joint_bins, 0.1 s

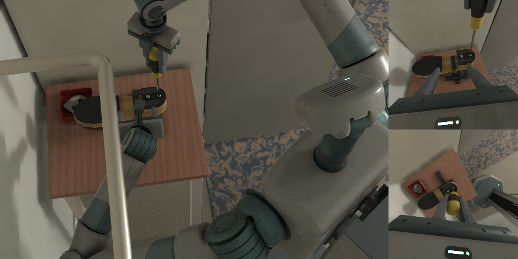R joints 120 10 -115 90 120 -73 143, 595 12 346, 0 0 -100, -96 -28 -1, 31. L joints 42 42 -48 136 -142 79 37, 576 111 218, 61 -41 -68, -56 -83 0, 84. Torso joints 711. Base. Camera -95 530 1586, 34 -33 -88, -68 -73 1

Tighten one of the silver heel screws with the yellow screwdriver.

124 131 135 129 123 124 96 0 128 128 128 128 128 128 128 168 128 128 128 128
